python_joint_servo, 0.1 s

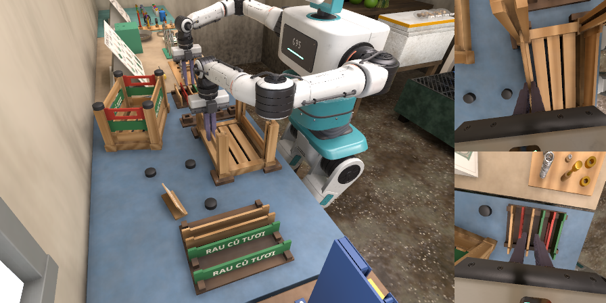R joints 113 76 -120 98 -86 82 -71, 424 -454 90, 0 0 -100, -100 -2 0, 20. L joints 91 10 -96 88 91 -84 -11, 442 -10 78, 0 0 -100, -100 -2 0, 6. Torso joints 340. Base. Camera 632 771 667, -24 -73 -64, -95 31 -1
right.servo_j([1.968, 1.329, -2.093, 1.711, -1.497, 1.424, -1.243])
right.gripper.move(0.020)
left.servo_j([1.586, 0.176, -1.677, 1.533, 1.590, -1.473, -0.198])
left.gripper.move(0.006)
torso.move(0.340)
base.move(0.000, 0.000, 0.000)

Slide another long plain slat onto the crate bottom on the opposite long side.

left.servo_j([1.546, 0.175, -1.699, 1.529, 1.550, -1.439, -0.195])
left.gripper.move(0.000)
